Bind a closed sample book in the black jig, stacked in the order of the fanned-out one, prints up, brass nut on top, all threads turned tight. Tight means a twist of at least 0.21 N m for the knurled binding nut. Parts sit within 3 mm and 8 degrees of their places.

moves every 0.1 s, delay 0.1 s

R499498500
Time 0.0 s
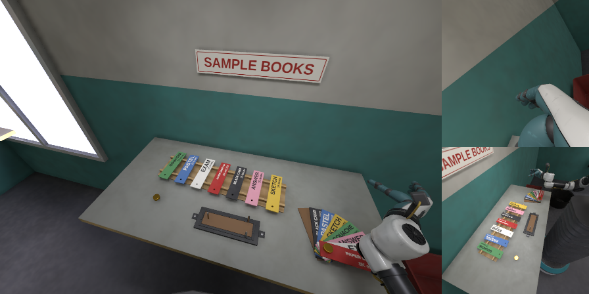C540 R631610333517523596599495484096t515488623i521606624m504606625r487607622l472604602e591619215

Rm500498500
Ri498500500m500481499r500489501l500498501
Ri496500500m500456485r500458494l502476507
Ri495500500m502444462r502436467l506446496
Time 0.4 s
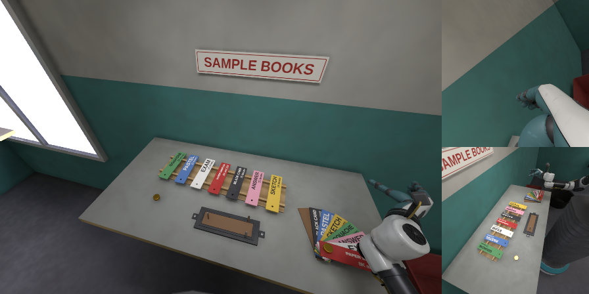C540 R631610333517523596599495484096t515488623i520606624m504595625r487600622l472603603e591619215

Rm502457456r503448447l507438468
Ri498500500m502481467r502476454l504461454
Rr501496475l502487462
Rm500499493l500501484
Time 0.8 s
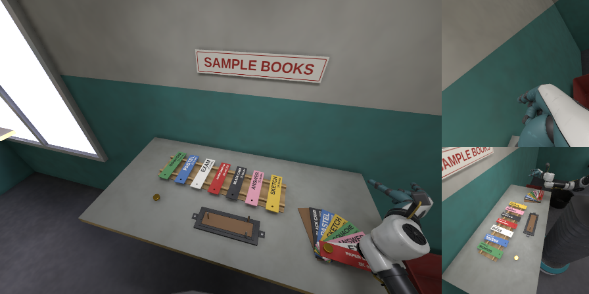C540 R631610333517523596599495484071t515488623i516604624m506544580r490540571l478538570e591619215

Rm500500496r500500498l501500495
Rr500500498 B500503501
Rl500500498 B501511505
R497498501 B502522511
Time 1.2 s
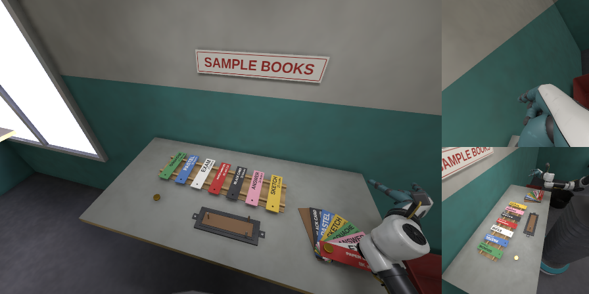C540 R630610333516523596599495484072t515488623i516605624m506544575r490540567l479539561e591619215

Rl500500499 B502533516
B503543521
B503552525
B503558528
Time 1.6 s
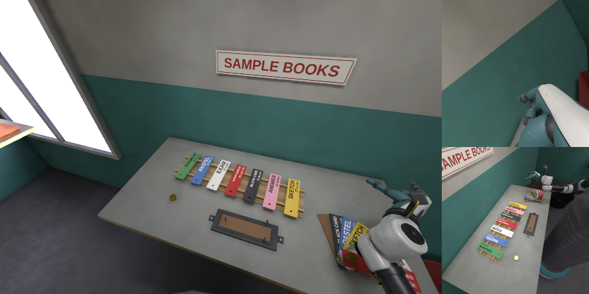C540 R629610333516523596599495484072t515488623i516605624m506544575r490540566l478539560e591619214

B503564531
B504567533
B504568533
B503568534
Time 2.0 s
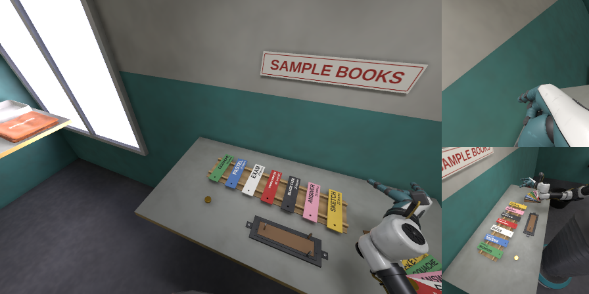C540 R630610333516523596599495484072t515488623i516605624m506544575r490540566l478539560e594619213

B503565532
B503561530
B503556527
B503548524
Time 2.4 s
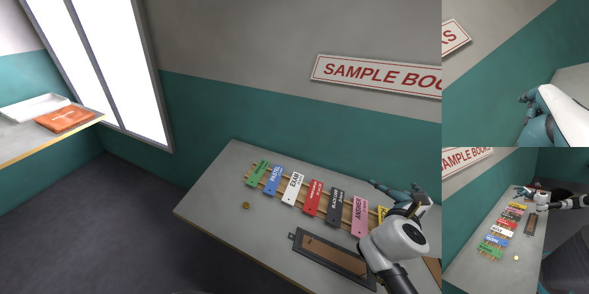C540 R631610333517523596599495484072t515488623i516605624m506544575r490540566l478539560e595619213

B503539520
B502529514
B501519509
hold
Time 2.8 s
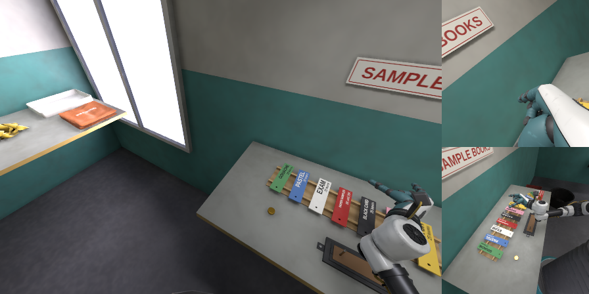C541 R632610333517523596599495484072t515488623i516605624m506544575r490540566l478539560e594618214

hold
hold
hold
hold
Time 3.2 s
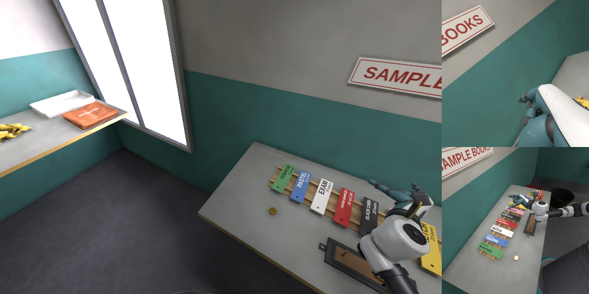C540 R631610333517523596599495484072t515488623i516605624m506544575r490540566l478539560e591618215

R495497501
hold
hold
hold
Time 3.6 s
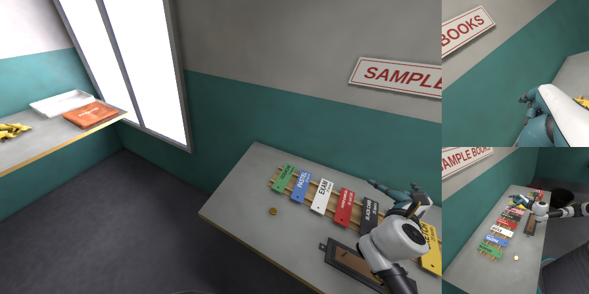C540 R631610333517523596599495484072t515488623i516605624m506544575r490540566l478539560e591619215

R503500502497497501500t500505501i499495501
R507501504493494501500t500512501i499489501
R510502505489491501500t500512501i500492501
R512503505487490501500t500506500i500494500
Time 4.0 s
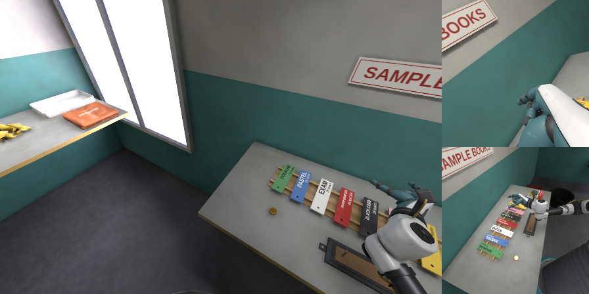C540 R633611334511529595599495490060t515496624i515597625m506544575r490540566l478539560e594616214

R514503506486488501500t500502500
R515504507485487500500t500507501i500491501m500500499r500501499l500500499
R515505507484486499500t500502500i500498500r500501500l501500500
R514504506484486498500t500508501i500492501m500500499r500500499l501500499
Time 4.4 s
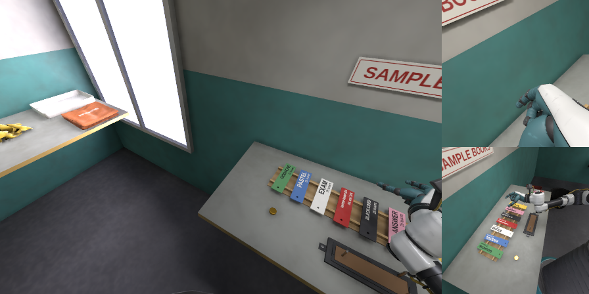C540 R638614336495547588600496507050t515502625i515591626m506544574r490540566l478539559e606603213

R513504506485486498500t500499500i500502500r500500501l501500500
R512504506485486497500
R511504506486486497500m500500501l500500501
R511504506485486496500
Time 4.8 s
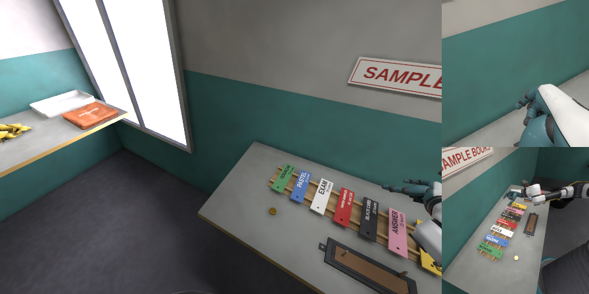C540 R643617338481564575596496527049t515503625i515591626m506544574r490540566l479539559e613592215

R511505505486485495500
R509505504486485494500
R507505504487485493500
R506504504487485493500
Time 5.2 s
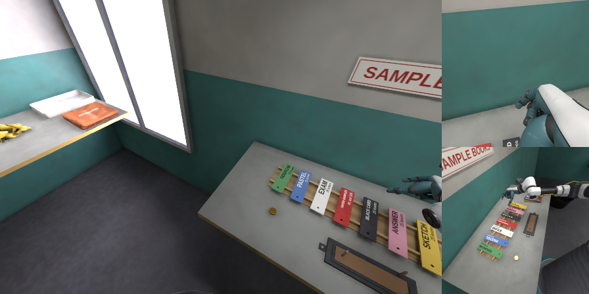C540 R647620339472578556588498547050t515503625i515591626m506544575r490540566l479539560e613592222

R505504503488484492500
R504504503489484491500
R503505502489483491500
R502505501490483491500
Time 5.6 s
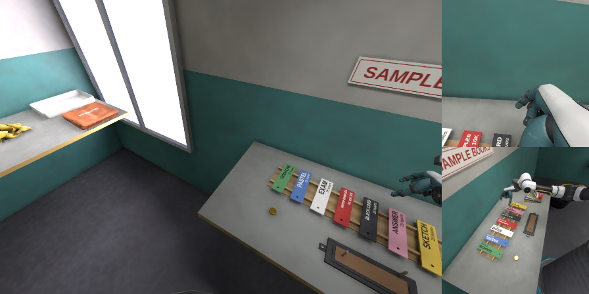C540 R649622340471588537576498565050t515503625i515591626m506544575r490540566l479539560e611596231

R502504501491484490500
R501504500492484490500
R500504499492483490500
R499504498493483489500
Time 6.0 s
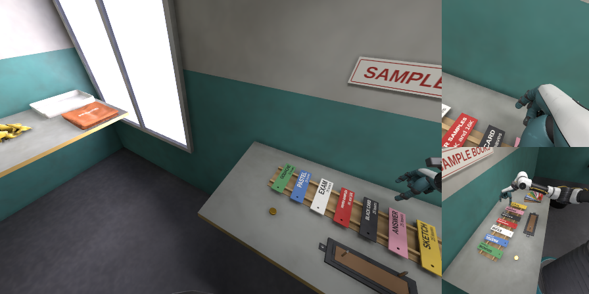C540 R650625340476595519559498581050t515503625i515591626m506544575r490540566l479539560e609597240

R497504498494483489500
R496504498494483489500
R495504497495483489500
R494504496496483489500
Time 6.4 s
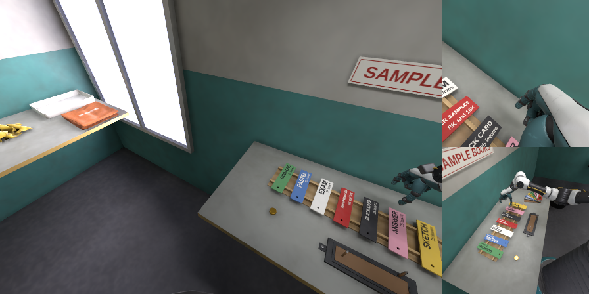C540 R650628339487599507538499593050t515503625i515591626m506544575r490540566l479539560e607598245

R493503495497482490500
R493503494498482490500
R492504493499482490500
R491503493499482490500
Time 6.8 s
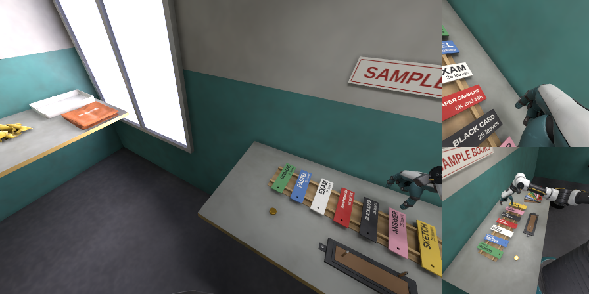C540 R648630337500600501514499599050t515503625i515591626m506544575r490540566l479539560e606599245

R489503492499482490500
R489503492500481490500
R489504492501481491500
R489503492502482491500
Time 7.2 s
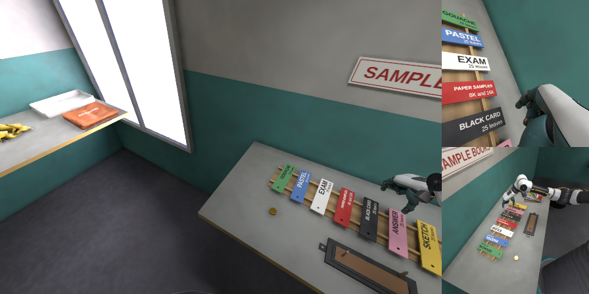C540 R645632334514599502488499599050t515503625i515591626m506544575r490540566l479539560e608599240

R489503492503482491500
R489503491503482491500
R490504491503481492500
R490504491504481492500
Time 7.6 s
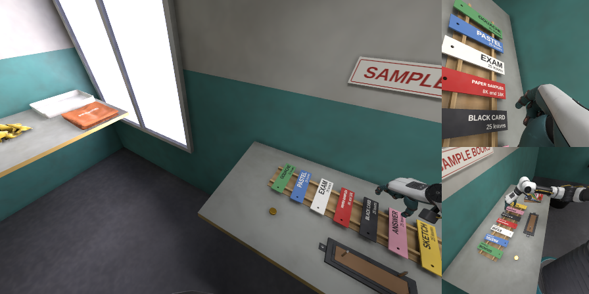C540 R642634331525596511464499593050t515503625i515591626m506544575r490540566l479539560e610597232

R490504491504482492500
R490504491505482492500
R490504491506482492500
R491504491506482493500
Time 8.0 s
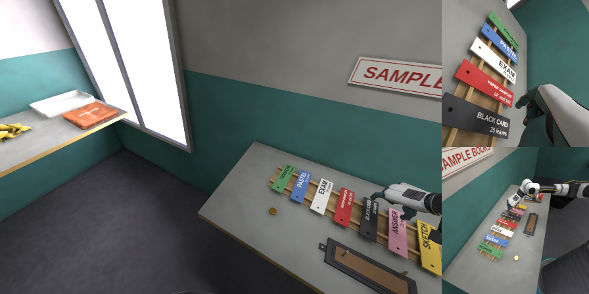C540 R639636329531592524441499581050t515503625i515591626m506544575r490540566l479539560e614592224

R491504491506483494500
R492506492505485495500
R494512494504488496500
R496516497503492498500
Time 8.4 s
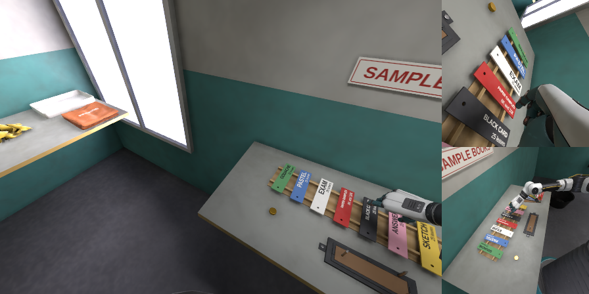C540 R636639326532587538425499566050t515503625i515591626m506544575r490540566l479539560e617583218

R497512499
R498504500
hold
hold
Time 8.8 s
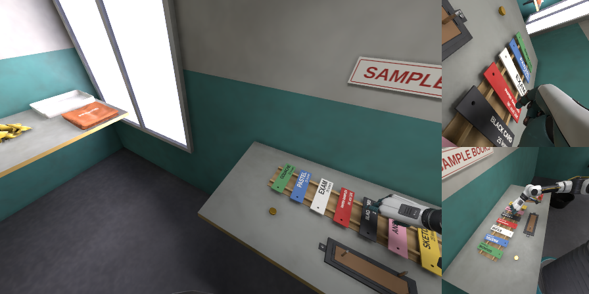C540 R635643326530586541421498562050t515503625i515591626m506544575r490540566l479539560e616586218

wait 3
R498497500
hold
R498497499
hold
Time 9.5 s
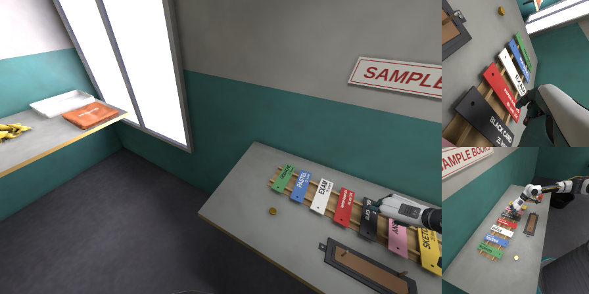C540 R635643326530586541422498562050t515503625i515591626m506544575r490540566l479539560e616585218

hold
hold
R498509503500499499500
R498519505
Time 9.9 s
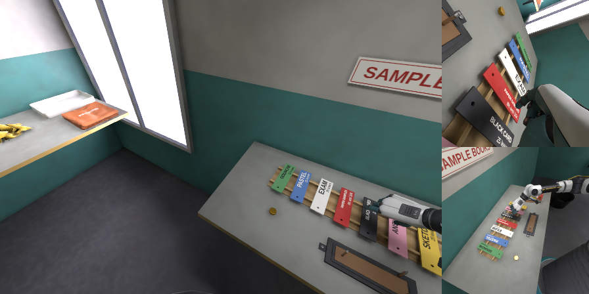C540 R635643325531586541421498562050t515503625i515591626m506544575r490540566l479539560e616585218

R498527507500498500500
R498526506
R497523504
R498516502
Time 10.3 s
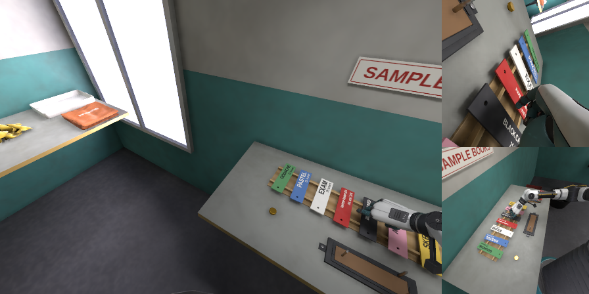C540 R634653328530586542420498560050t515503625i515591626m506544575r490540566l479539560e610597222

R498508500
hold
hold
R499498500
hold
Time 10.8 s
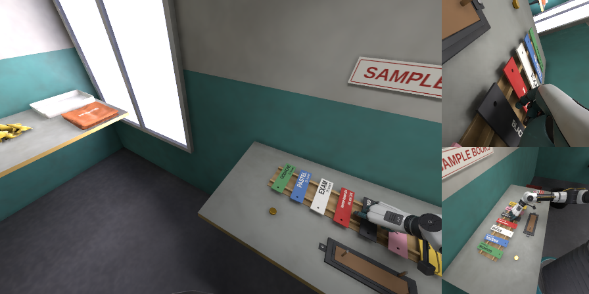C540 R634657328530586542420498560050t515503625i515591626m506544575r490540566l479539560e608601224

Rt500503500i500497500
R499499500
Ri500497500
Rt500503500i500497500
R499498500i500497500
Ri500497500
Rt500502500i500497500
Rt500502500i500496500
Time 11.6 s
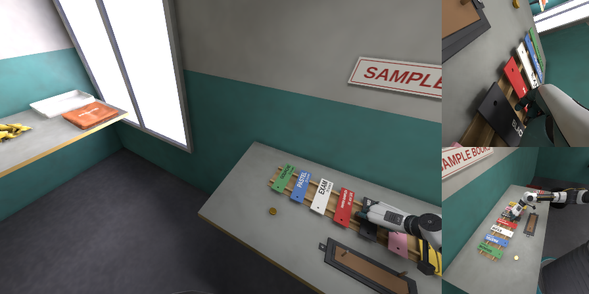C540 R634657328530586542420498560043t515507625i515586626m506544575r490540566l479539560e608602224

hold
Rt500502500i500496500
Rt500502500i500496500
Rt500502500i500496500
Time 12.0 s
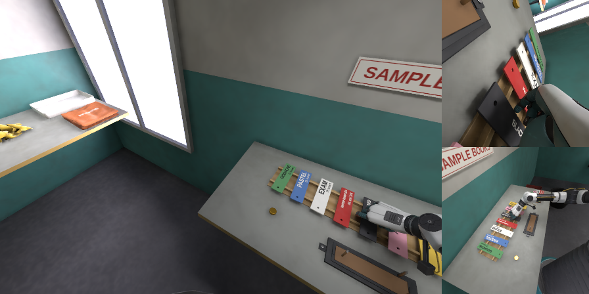C540 R634657328530586542420498560038t515509625i515581626m506544575r490540566l479539560e608602224

Rt500502500i500495500
Rt500503500i500495500
Rt500503500i500494500
Rt500504500i500494500
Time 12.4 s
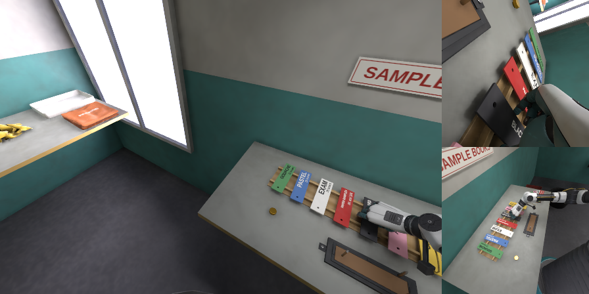C540 R634657328530586542420498560033t515512625i515576626m506544575r490540566l479539560e608602224

Rt500499500i500498500
Rt500506499i500493498m500500499r500500499l500500499
Rt501514498i501487497m500500497r500500497l500500497
Rt501519497i502483496l501500497
Rm500500497r500500497
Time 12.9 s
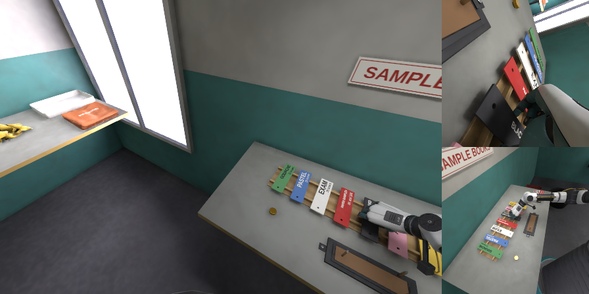C540 R634657328530586542420498560031t515512624i515573625m506544574r490540565l479539559e608602224

Rt501519497i502482496m500500497r500500497l501501497
Rm500500497
Rm500500497r500500497
Rm500500497r500500497l500500498
hold
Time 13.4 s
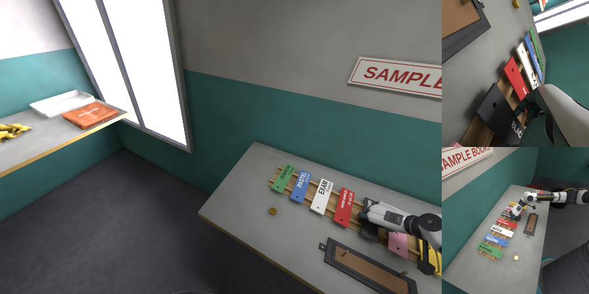C540 R634657328530586542420498560030t515514624i515573625m506544568r490540561l479540555e608602224

Rm500500497r500501497l500500498
R499493500
R499483500m500500497l500501498
R499470499500501500500r499501498
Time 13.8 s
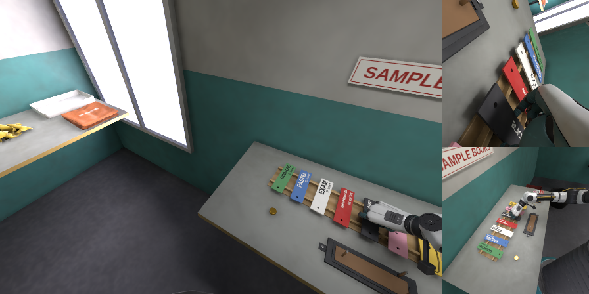C540 R634656328530586542420498560030t515514624i515573625m506544565r490541558l479540552e608601224

R497460497500504500500
R494463494500509499500m500501499r500501499l500501499
R491476491500515499500
R488490489501519500500
